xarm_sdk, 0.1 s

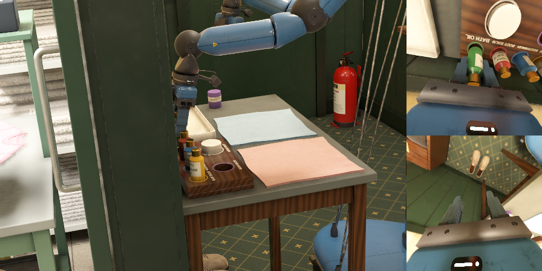R 474 -435 141, 21 0 -98, -67 72 -14, 56. L 699 238 93, 21 3 -98, -13 99 0, 33. Base. Camera 764 1792 649, -8 -93 -35, -99 11 -7
right.set_servo_cartesian([474.4, -434.8, 140.9, -171.6, 8.6, -135.8])
right.set_gripper_position(506)
left.set_servo_cartesian([699.0, 237.9, 92.8, -180.0, 12.3, -172.6])
left.set_gripper_position(298)
base.move(0.0, 0.0, 0.0)

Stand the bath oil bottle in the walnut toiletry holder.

right.set_servo_cartesian([474.3, -435.0, 141.1, -171.6, 8.6, -135.8])
left.set_servo_cartesian([699.2, 237.9, 88.4, -180.0, 12.3, -172.6])
left.set_gripper_position(0)
base.move(0.1, 0.2, 0.0)
